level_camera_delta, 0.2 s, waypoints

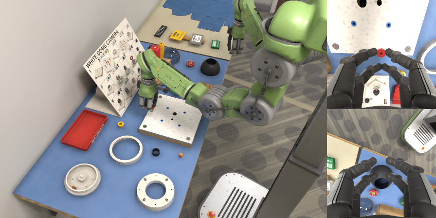R 385 912 1301, 0 100 -1, 8 -1 -100, 17, tips 18 -17 147, 18 17 146, -18 16 146, -18 -16 146. L -48 953 922, -1 100 1, -32 0 -95, 14, tips 18 14 146, 18 -16 146, -18 -5 146, -18 8 146. Base. Camera 1042, 1 72 69, 100 -2 0

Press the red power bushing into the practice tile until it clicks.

R500500500500500500501i500500500m500500500r500500500 L538497495500534499487t500497499i500505499m500505498r500496498 B500500500
